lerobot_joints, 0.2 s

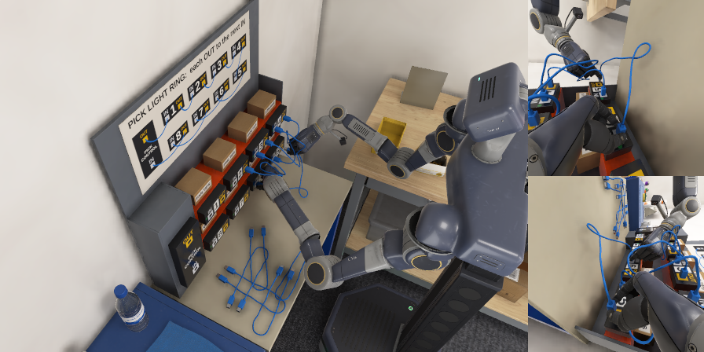R joints 34 32 -23 70 61 -71 -122, 618 -242 106, 71 0 -70, 0 100 0, 3, tips 15 34 125, 16 59 126, 7 45 62, -10 44 55, -22 42 50. L joints 13 47 -56 63 58 -44 -85, 642 -24 110, 69 -4 -73, 10 99 4, 2, tips 18 -34 125, 16 -58 127, 7 -45 63, -10 -43 55, -22 -42 51. Torso joints 654. Base. Camera 193 839 1280, 30 -58 -76, -89 -46 1
{"right_j1.pos": 34.0, "right_j2.pos": 32.4, "right_j3.pos": -22.7, "right_j4.pos": 70.1, "right_j5.pos": 60.7, "right_j6.pos": -71.5, "right_j7.pos": -122.1, "right_grip.pos": 4, "right_thumb_x.pos": 15.3, "right_thumb_y.pos": 33.5, "right_thumb_z.pos": 124.6, "right_index_x.pos": 15.9, "right_index_y.pos": 58.7, "right_index_z.pos": 126.4, "right_middle_x.pos": 6.6, "right_middle_y.pos": 45.1, "right_middle_z.pos": 61.7, "right_ring_x.pos": -9.8, "right_ring_y.pos": 43.7, "right_ring_z.pos": 55.3, "right_little_x.pos": -21.7, "right_little_y.pos": 41.6, "right_little_z.pos": 50.5, "left_j1.pos": 13.2, "left_j2.pos": 47.0, "left_j3.pos": -55.6, "left_j4.pos": 63.3, "left_j5.pos": 57.5, "left_j6.pos": -44.0, "left_j7.pos": -85.3, "left_grip.pos": 2, "left_thumb_x.pos": 18.1, "left_thumb_y.pos": -34.3, "left_thumb_z.pos": 124.8, "left_index_x.pos": 16.4, "left_index_y.pos": -58.5, "left_index_z.pos": 126.6, "left_middle_x.pos": 6.7, "left_middle_y.pos": -44.8, "left_middle_z.pos": 62.9, "left_ring_x.pos": -10.0, "left_ring_y.pos": -43.1, "left_ring_z.pos": 55.4, "left_little_x.pos": -21.9, "left_little_y.pos": -41.6, "left_little_z.pos": 50.7, "t1.pos": 653.6, "forward.pos": 0.0, "left.pos": 0.0, "turn_left.pos": 0.0}

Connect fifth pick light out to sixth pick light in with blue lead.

{"right_j1.pos": 33.8, "right_j2.pos": 32.6, "right_j3.pos": -22.7, "right_j4.pos": 69.7, "right_j5.pos": 60.7, "right_j6.pos": -71.3, "right_j7.pos": -122.1, "right_grip.pos": 0, "right_thumb_x.pos": 16.6, "right_thumb_y.pos": 51.5, "right_thumb_z.pos": 118.8, "right_index_x.pos": 19.0, "right_index_y.pos": 39.4, "right_index_z.pos": 119.2, "right_middle_x.pos": 6.5, "right_middle_y.pos": 45.1, "right_middle_z.pos": 62.0, "right_ring_x.pos": -10.0, "right_ring_y.pos": 43.6, "right_ring_z.pos": 55.4, "right_little_x.pos": -21.3, "right_little_y.pos": 41.4, "right_little_z.pos": 50.9, "left_j1.pos": 12.5, "left_j2.pos": 48.0, "left_j3.pos": -54.9, "left_j4.pos": 61.1, "left_j5.pos": 58.7, "left_j6.pos": -43.2, "left_j7.pos": -86.8, "left_grip.pos": 0, "left_thumb_x.pos": 19.1, "left_thumb_y.pos": -70.3, "left_thumb_z.pos": 106.8, "left_index_x.pos": 23.4, "left_index_y.pos": -20.4, "left_index_z.pos": 105.6, "left_middle_x.pos": 6.6, "left_middle_y.pos": -44.9, "left_middle_z.pos": 62.8, "left_ring_x.pos": -10.2, "left_ring_y.pos": -43.3, "left_ring_z.pos": 55.3, "left_little_x.pos": -21.5, "left_little_y.pos": -41.6, "left_little_z.pos": 50.6, "t1.pos": 653.6, "forward.pos": 0.2, "left.pos": 0.0, "turn_left.pos": 0.0}
